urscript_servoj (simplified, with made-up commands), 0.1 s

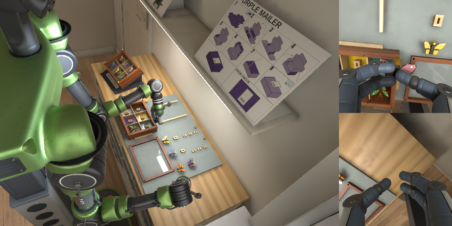R joints 17 -11 124 35 -91 125, 413 -257 965, 1 0 -100, -70 -71 -1, 14, tips 0 -16 146, 12 15 147, -12 15 147. L joints 9 9 96 39 -106 92, 512 224 924, 0 4 -100, 0 -100 -4, 0, tips 0 9 128, 12 -9 131, -12 -6 129. Torso joints 725. Base. Camera 108 -543 1982, 36 56 -75, 90 -42 11
right: servoj([0.3019, -0.2002, 2.1635, 0.6136, -1.5855, 2.1752])
right: rq_move(227)
right: set_thumb([0.000, -0.016, 0.146])
right: set_index([0.012, 0.015, 0.147])
right: set_middle([-0.012, 0.015, 0.147])
left: servoj([0.1489, 0.1489, 1.6740, 0.6818, -1.8580, 1.6046])
left: rq_move(255)
left: set_thumb([0.000, 0.009, 0.128])
left: set_index([0.012, -0.009, 0.131])
left: set_middle([-0.012, -0.006, 0.129])
set_torso([0.725])
set_base([0.000, 0.000, 0.0000])

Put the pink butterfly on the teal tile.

right: set_index([0.012, 0.014, 0.147])
right: set_middle([-0.012, 0.014, 0.147])
left: servoj([0.2449, 0.0694, 1.7273, 0.6759, -1.8924, 1.5177])
left: set_thumb([0.000, 0.006, 0.127])
left: set_index([0.012, -0.006, 0.129])
set_base([0.000, 0.000, -0.0003])
